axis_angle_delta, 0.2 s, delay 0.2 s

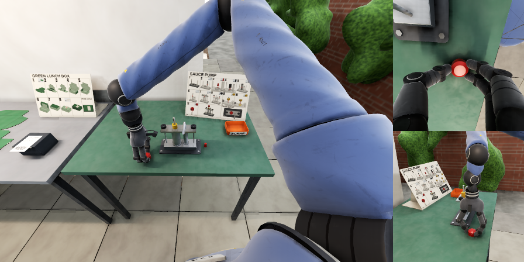R 659 47 27, 0 0 -100, -93 37 0, 28, tips 0 -26 175, 15 26 177, -15 24 177. Camera 135 -33 607, 69 -26 -67, -36 -93 0

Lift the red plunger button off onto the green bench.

position: 0.0 0.0 0.0; gripper: 3.4; thumb: 0.0 -0.4 0.0; index: 0.0 0.3 0.0; middle: 0.0 0.3 0.0
